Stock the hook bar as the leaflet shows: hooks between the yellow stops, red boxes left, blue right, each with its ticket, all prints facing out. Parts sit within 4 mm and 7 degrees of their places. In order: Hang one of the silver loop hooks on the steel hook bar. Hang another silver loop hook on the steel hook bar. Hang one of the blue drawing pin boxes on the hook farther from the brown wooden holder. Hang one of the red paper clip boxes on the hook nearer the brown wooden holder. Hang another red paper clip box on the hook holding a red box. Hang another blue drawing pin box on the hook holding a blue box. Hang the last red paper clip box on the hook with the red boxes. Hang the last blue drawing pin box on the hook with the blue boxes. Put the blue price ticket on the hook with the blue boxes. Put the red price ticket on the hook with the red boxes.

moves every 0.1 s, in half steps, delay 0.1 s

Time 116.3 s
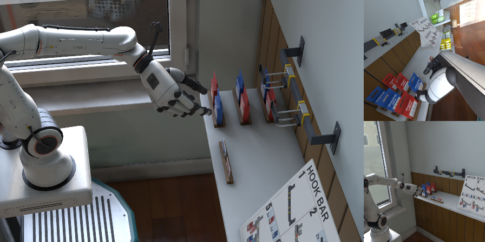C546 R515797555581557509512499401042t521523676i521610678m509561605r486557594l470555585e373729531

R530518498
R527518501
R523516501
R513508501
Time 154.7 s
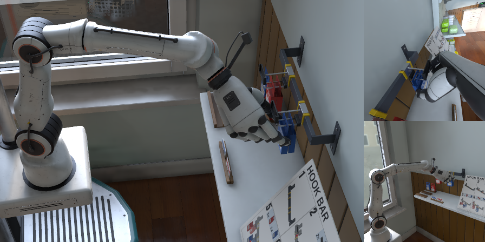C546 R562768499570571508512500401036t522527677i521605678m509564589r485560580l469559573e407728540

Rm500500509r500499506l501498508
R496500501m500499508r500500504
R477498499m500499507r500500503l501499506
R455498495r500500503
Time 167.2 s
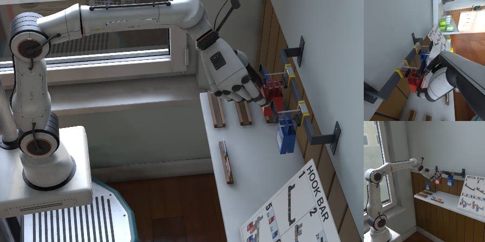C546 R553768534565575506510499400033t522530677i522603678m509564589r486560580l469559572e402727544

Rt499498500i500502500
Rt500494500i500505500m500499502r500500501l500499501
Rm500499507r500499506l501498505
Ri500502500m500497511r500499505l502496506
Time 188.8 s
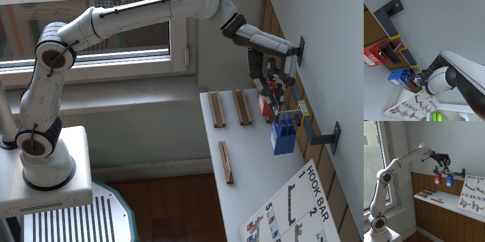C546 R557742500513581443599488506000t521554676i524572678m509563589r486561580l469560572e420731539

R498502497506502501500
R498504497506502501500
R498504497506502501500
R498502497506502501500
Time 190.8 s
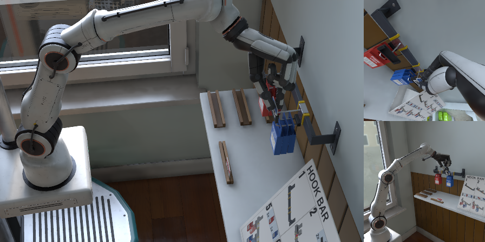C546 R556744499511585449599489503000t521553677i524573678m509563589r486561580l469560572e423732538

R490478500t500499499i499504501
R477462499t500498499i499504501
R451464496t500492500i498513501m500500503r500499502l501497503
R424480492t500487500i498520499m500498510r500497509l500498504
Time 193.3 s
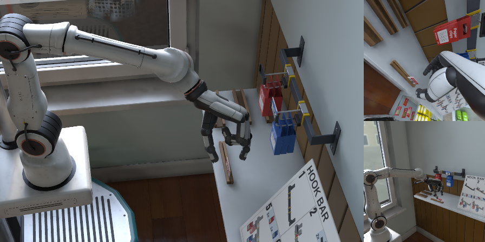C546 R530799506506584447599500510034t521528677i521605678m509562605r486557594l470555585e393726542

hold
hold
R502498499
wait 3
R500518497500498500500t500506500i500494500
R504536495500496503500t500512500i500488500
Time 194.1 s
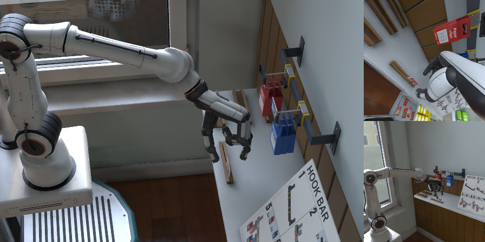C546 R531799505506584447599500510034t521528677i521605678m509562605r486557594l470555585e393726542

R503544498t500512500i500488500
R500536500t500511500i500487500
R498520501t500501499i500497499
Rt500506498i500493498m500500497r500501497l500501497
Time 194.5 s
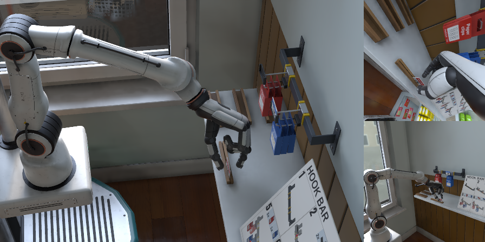C546 R531808505505584447599502512015t521541677i522592678m509562605r486557594l470555585e395726542

Rt500502500i500498500m499500500r500501500l500501500
R499500498t500502501r500500501l500500501
R499500498t500501501m500500502
Rt500501500i500498500r500499500l501500500
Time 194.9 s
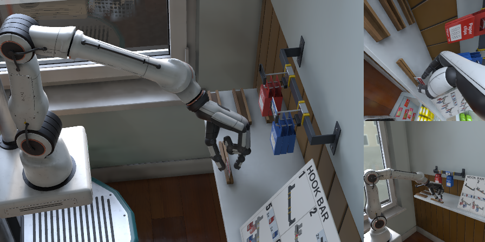C546 R531808505505584446599501512009t522544676i522588678m509562605r486558593l470556584e396726542

Ri500499500
Rt500501500
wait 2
Rt500505500i501495500r500500501
hold
Rt500505500i501494500
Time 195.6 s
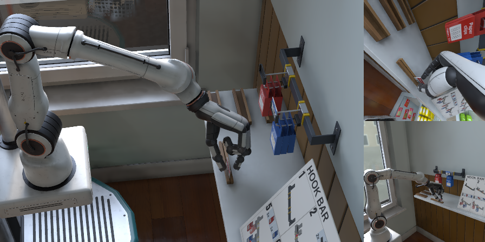C546 R531808505505584447599501512004t522548677i523584678m509562606r486557594l470556584e396726542

Rt499504500i500495500
Rt499504500i500495500
Rt499504500i500494500
Rt500505500i500495500
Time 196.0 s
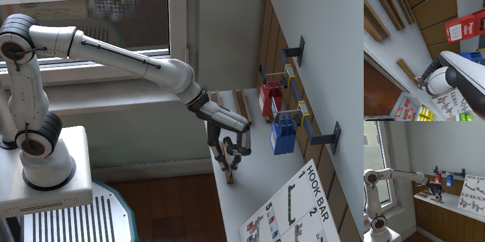C546 R531808505505584446599501512000t521553677i523578679m509562606r486557594l470556584e396726542

Rt500501499i500498499
R500486500t501504498i501496498m500500498r500501498l500500499
R498466501t501508497i501493497m500499495r500500496l500500496
R497442507499500498500r500500496l501500496
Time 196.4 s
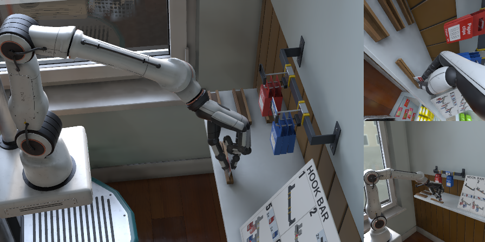C546 R531806505505584446599501512000t521555676i523575678m509562605r486557593l470556584e395726542

R500426517498500497500m500500495r500500496l501501496
R502414530495498493500i501493497m500500495r500500496l501501496
R501408540493498493500r500500496
R502406545493500493500m500500496r500501496l500501497
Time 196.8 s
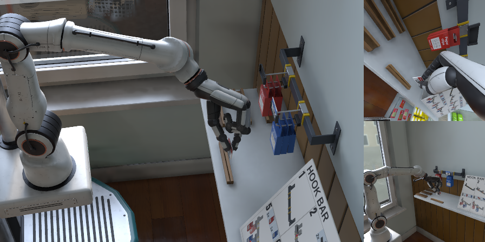C546 R532789510509582444599498513000t521556676i523574678m509561598r486557588l470557578e391726542

R503406547494500492500m500500496r500501496l500501497
R503406547494498492500
R503406547493498493500m500500496r499501496l500501497
R503406547491498491500
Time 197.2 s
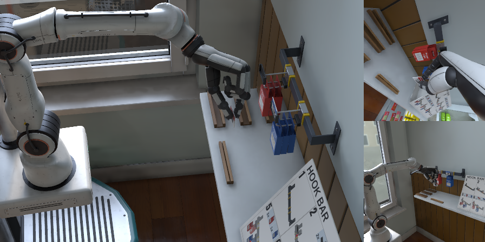C546 R533769520515579440599492514000t521556676i523574677m509561594r486558583l470558575e388726542

R503406547491498491500m500501497r499501497l500501498
R508408543494498492500m500502498r500502498
R520410540495500493500
R535418529495500496500
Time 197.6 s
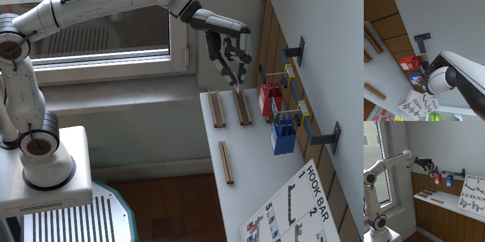C546 R535747530521574436598486516000t521556676i523574677m509563590r486559580l469559573e390726542

R551432518i501493498m500501499r499502499
R557456509
R552484505
R536500502
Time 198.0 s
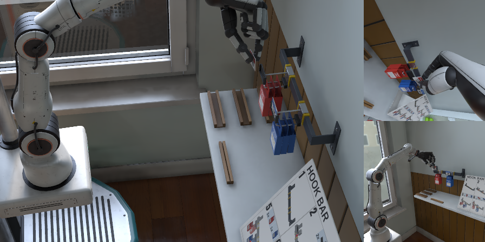C546 R546735534521573435598486516000t521556676i523575678m509564589r485561579l469559573e405727545

R516502499
hold
hold
hold
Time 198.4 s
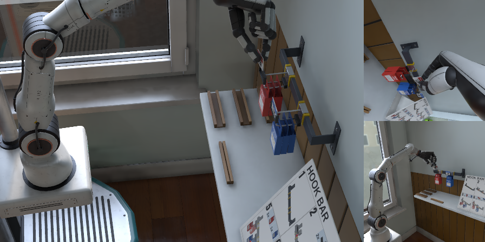C546 R549735534521573435598486516000t521556676i523574678m509564589r485561579l469559573e410728546

hold
hold
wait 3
R502506496
R505514494500502500500
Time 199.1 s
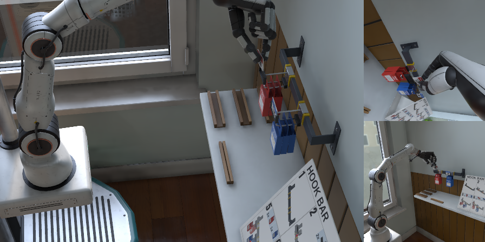C546 R550735534522573435598485516000t521556676i523574678m509564589r485561579l469559573e409728546

R507518493500504500500
R507516493
R508512497500502500500
R508506501
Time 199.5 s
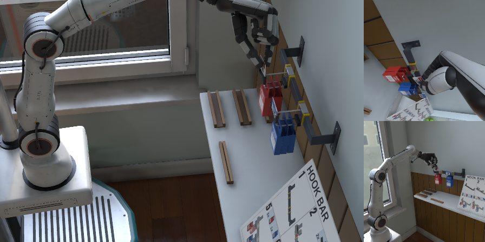C546 R551739533520573435598486514000t521556676i523574678m509564589r485561579l469559573e410729546

R505500507
R500498507
R499498508502500499500
R497500507
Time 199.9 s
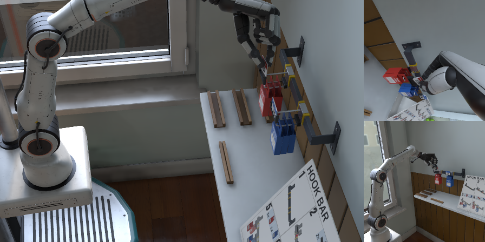C546 R552740534520573434598486514000t521556676i523574678m509564589r485561579l469559573e412729547

R498502501504500499500
R498502497506500501500
R499502496506500501500
R498502497506500501500
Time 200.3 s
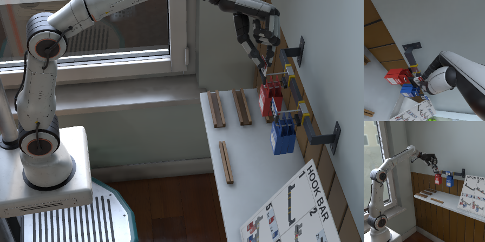C546 R552741535520575437598486513000t521556676i523575678m509564589r485561579l469559573e412729546

R498504497506500501500
R499504496506500501500
R499502496504500499500
R498502497504500499500
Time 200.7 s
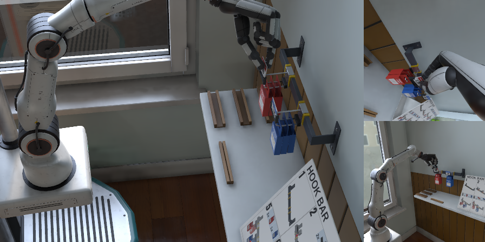C546 R552742534519577440598486513000t521556676i523574678m509564589r485561579l469559573e412729546

R498504497506500501500
R499504496506500501500
R499502496507500500500
R498502497507502500500
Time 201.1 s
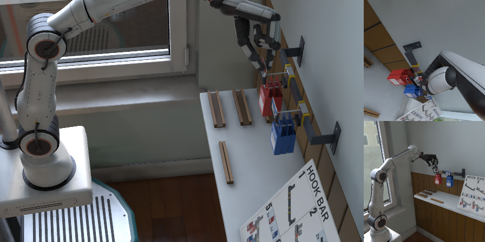C546 R552743534519580443598486512000t521556676i523574678m509564589r485561579l469559573e412729546

R498502497506502501500
R500502497506502501500
R499502496506502501500
R499502496504500499500
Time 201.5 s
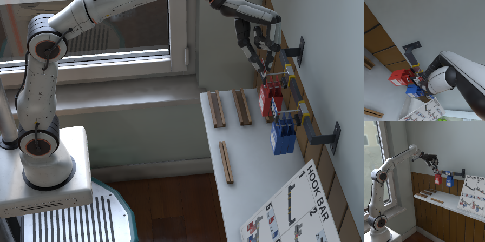C546 R552743534517583446598486510000t521556676i523574678m509564589r485561579l469559573e413729545

R498502497503500500500
R499500498
hold
hold
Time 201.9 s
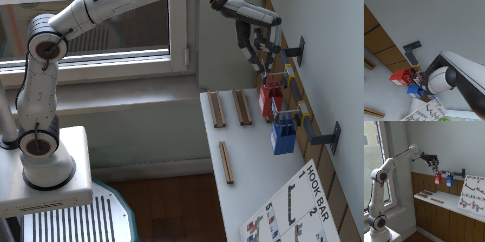C546 R552744533517584448599486509000t521555676i524574678m509564589r485561579l469559573e413729545

Rt502506498i501495498
R497496500t500502500i500498500
Rt500499500i500501500l500500501
R497492500t500499500i500501500l500500501
R494478499t500498499i500502499l501500500
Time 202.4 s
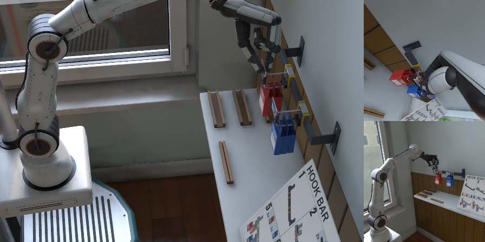C546 R552744533517584448599486509000t521554676i523575678m509564589r485561579l469559573e413729545

R488462496t500498500i500503500l501500500
R465454495t500494500i499508500m500499502r500499502l501499501
R438454492t500488500i498513500m500501505r500500505l500499502
R415458491t500484500i498517500m500499507r500498505l501497507
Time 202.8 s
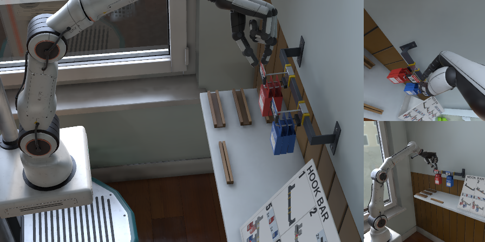C546 R547736533517584448599486509000t521550676i523580678m509564590r485560580l469559573e413729545

R407466489t501482500i499519500m499498511r500498509l501498505
R410472490t500482501i499519501
R421476492t500482500i499518500m499501505r500500505l501500502
R437480493t500489500m500500503r500500503l501500502
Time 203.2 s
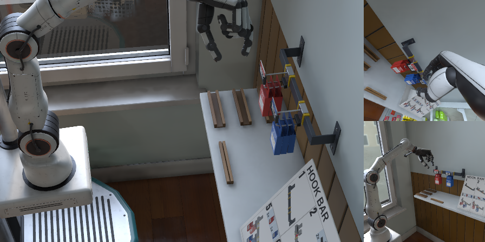C546 R528729530518583448598485510033t521529677i522603678m509562602r486558590l469556579e396727543

R455486495i500506500m500500503r500500503l500500502
R476492497m500499503l500500502
Rr500499502l500500502
Rl501500502
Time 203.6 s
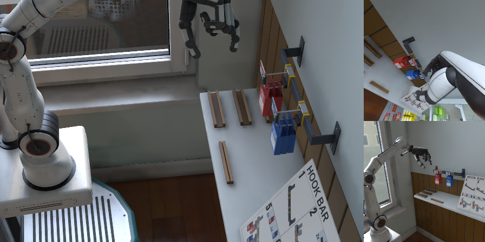C546 R520726530518584448598485510046t521520676i521612678m509562605r486558593l469556582e388726541

Rl501500502
hold
Rl501499501
R499500498
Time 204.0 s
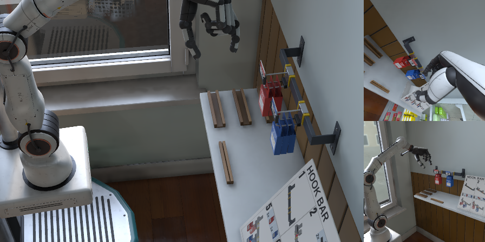C546 R520726530517584448599486509046t521520676i521612678m508562605r486557594l470556584e388726542

hold
hold
hold
hold
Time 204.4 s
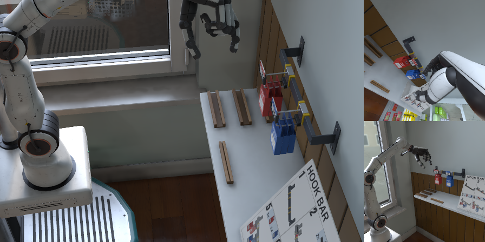C546 R520726530517584448599486509046t521520676i521612678m508562605r486557594l470555584e388726542

hold
hold
hold
hold
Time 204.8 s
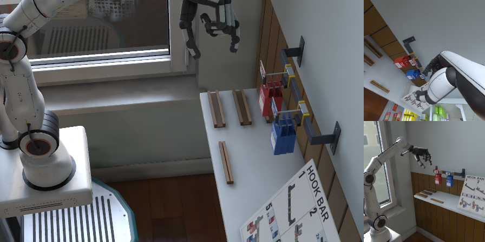C546 R520726530517584448599486509046t521520676i521612678m508562605r486557594l470555584e388726542

done
